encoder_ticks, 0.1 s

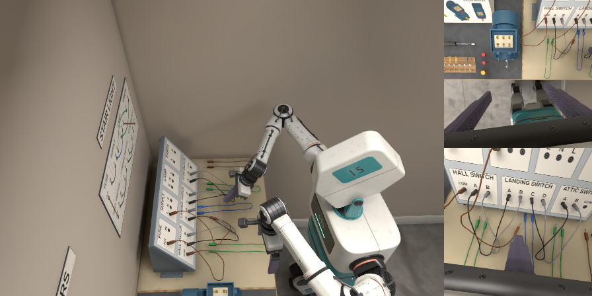R joints 99 77 -104 136 59 -75 73, 433 -315 966, 49 -8 -87, -16 -99 0, 0. L joints 138 23 -100 93 -45 99 -111, 365 74 1229, 0 0 -100, 0 -100 0, 128. Torso joints 388. Base. Camera 580 608 2427, -9 -64 -76, -99 17 -2
3170,2928,863,3598,2720,1198,2878,0,3623,2311,916,3101,1533,3169,787,128,388,0,0,2048

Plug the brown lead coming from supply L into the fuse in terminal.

3046,2923,799,3611,2446,1278,3006,0,3623,2311,915,3101,1532,3169,786,128,388,0,0,2048
